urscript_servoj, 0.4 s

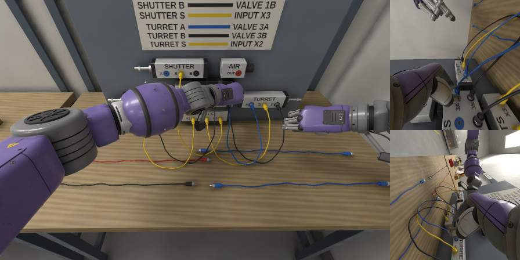R joints 130 77 -125 101 -23 30 54, 527 -276 175, 63 16 -76, -1 98 20, 9, tips 16 29 124, 16 64 125, 6 44 74, -10 41 66. L joints 97 11 -87 66 37 -14 -20, 693 -125 168, 83 -13 -55, 2 98 -20, 0, tips 15 -36 124, 16 -57 126, 7 -45 63, -10 -43 56. Torso joints 441. Base. Head 0 45. Camera 163 0 528, 71 0 -70, 0 -100 0
servoj([2.2636, 1.3354, -2.1785, 1.7580, -0.4082, 0.5250, 0.9437]) # right
rq_move(230) # right
set_thumb([0.016, 0.029, 0.124]) # right
set_index([0.016, 0.064, 0.125]) # right
set_middle([0.006, 0.044, 0.074]) # right
set_ring([-0.010, 0.041, 0.066]) # right
servoj([1.6885, 0.1925, -1.5110, 1.1524, 0.6467, -0.2453, -0.3504]) # left
rq_move(255) # left
set_thumb([0.015, -0.036, 0.124]) # left
set_index([0.016, -0.057, 0.126]) # left
set_middle([0.007, -0.045, 0.063]) # left
set_ring([-0.010, -0.043, 0.056]) # left
set_torso([0.441])
set_base([0.000, 0.000, 0.0000])
set_head([-0.0003, 0.7797])

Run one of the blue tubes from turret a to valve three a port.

servoj([2.2593, 1.3295, -2.1766, 1.7514, -0.4026, 0.5256, 0.9401]) # right
rq_move(231) # right
set_thumb([0.016, 0.030, 0.124]) # right
set_index([0.015, 0.064, 0.126]) # right
servoj([1.7235, 0.1716, -1.5667, 1.0843, 0.7091, -0.1926, -0.3629]) # left
set_thumb([0.019, -0.067, 0.110]) # left
set_index([0.022, -0.026, 0.109]) # left
set_middle([0.007, -0.045, 0.064]) # left
set_base([0.000, 0.000, 0.0002])
